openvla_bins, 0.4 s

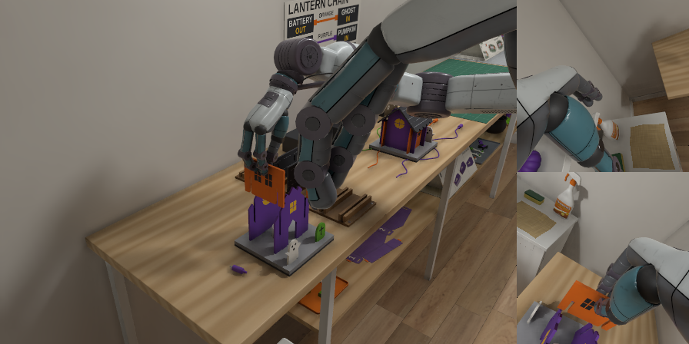R 14 -16 954, -5 91 41, -68 27 -68, 0, tips 21 48 153, 29 67 155, 5 69 154. L 116 11 279, 2 88 47, 94 14 -31, 119, tips 21 14 152, 30 -130 154, 6 -130 154. Base. Camera 667, -2 -88 -47

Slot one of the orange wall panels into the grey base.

128 134 131 128 128 128 0 128 128 128 128 128 128 128 128 128 128 128 128 128 128 128 255 128 128 128 128 128 128 128 128 128 128 128 128
